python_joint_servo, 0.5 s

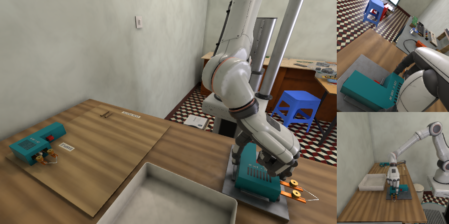R joints -9 21 107 24 72 -134, 520 214 64, -2 0 -100, -15 99 1, 67, tips 21 6 177, 21 125 178, 9 64 89, -15 61 79, -31 59 72. Torso joints 479. Base. Camera 925 174 433, -71 -48 -51, -57 82 0
arm.servo_j([-0.163, 0.369, 1.863, 0.419, 1.257, -2.334])
arm.gripper.move(0.067)
arm.move_thumb(0.021, 0.006, 0.177)
arm.move_index(0.021, 0.125, 0.178)
arm.move_middle(0.009, 0.064, 0.089)
arm.move_ring(-0.015, 0.061, 0.079)
arm.move_little(-0.031, 0.059, 0.072)
torso.move(0.479)
base.move(0.000, 0.000, 0.000)

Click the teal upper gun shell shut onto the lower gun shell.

arm.gripper.move(0.081)
arm.move_thumb(0.021, -0.002, 0.177)
arm.move_index(0.021, 0.136, 0.178)
arm.move_middle(0.009, 0.063, 0.101)
arm.move_ring(-0.014, 0.057, 0.090)
arm.move_little(-0.031, 0.056, 0.081)
